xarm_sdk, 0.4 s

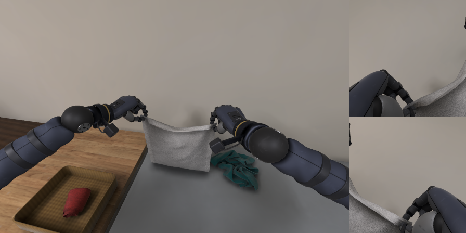R 599 -96 1158, 60 19 -78, 74 23 63, 0, tips 16 40 123, 16 57 125, 7 45 63, -10 43 56, -22 42 51. L 637 156 1158, 52 -36 -78, -65 44 -63, 0, tips 15 -40 123, 16 -56 125, 7 -45 62, -10 -43 56, -22 -42 51. Base. Head 4 32. Camera 140 6 1476, 85 6 -53, 7 -100 0
right.set_servo_cartesian([599.2, -95.7, 1158.5, 141.0, 0.0, 107.6])
right.set_gripper_position(0)
right.move_thumb(16.2, 40.0, 123.0)
right.move_index(16.5, 56.7, 124.6)
right.move_middle(6.7, 44.7, 63.0)
right.move_ring(-10.1, 42.7, 55.6)
right.move_little(-22.0, 41.8, 50.6)
left.set_servo_cartesian([637.1, 156.5, 1158.0, -141.1, -0.3, -124.2])
left.set_gripper_position(0)
left.move_thumb(15.4, -39.7, 123.0)
left.move_index(16.1, -56.2, 124.5)
left.move_middle(6.7, -45.0, 62.5)
left.move_ring(-10.0, -43.1, 55.9)
left.move_little(-21.8, -41.6, 51.1)
base.move(0.0, 0.0, 0.0)
head.move(3.9, 32.1)

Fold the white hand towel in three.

right.set_servo_cartesian([570.5, -91.1, 1128.7, 142.9, 0.1, 107.6])
right.move_thumb(17.2, 52.3, 118.5)
right.move_index(18.6, 43.0, 119.2)
right.move_middle(6.6, 44.2, 63.4)
right.move_ring(-10.6, 42.2, 56.2)
right.move_little(-21.6, 41.8, 50.5)
left.set_servo_cartesian([607.5, 160.7, 1128.2, -143.0, -0.1, -124.2])
left.move_thumb(16.6, -51.9, 118.7)
left.move_index(18.4, -42.2, 118.8)
left.move_middle(6.7, -45.1, 62.5)
left.move_ring(-10.4, -42.7, 55.9)
left.move_little(-21.4, -41.6, 51.1)
base.move(-0.2, 0.0, 0.0)
